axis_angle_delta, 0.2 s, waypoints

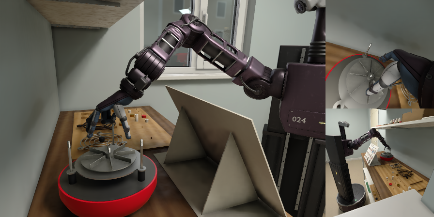R 514 -465 171, 15 6 -99, 42 -91 0, 81, tips 13 -11 103, 20 87 105, 5 89 105, -8 34 55, -18 33 50. Base. Camera 892 -107 375, -85 -46 -25, -48 88 2

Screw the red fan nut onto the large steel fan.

position: -0.4 -0.3 0.2; rotation: 0.11 0.07 -0.99 0.3; thumb: 0.0 0.3 0.0; index: 0.0 0.0 0.0; middle: 0.0 -0.2 0.0; ring: 0.0 0.0 -0.1; little: 0.0 0.0 0.0
base: 0.0 0.0 0.0
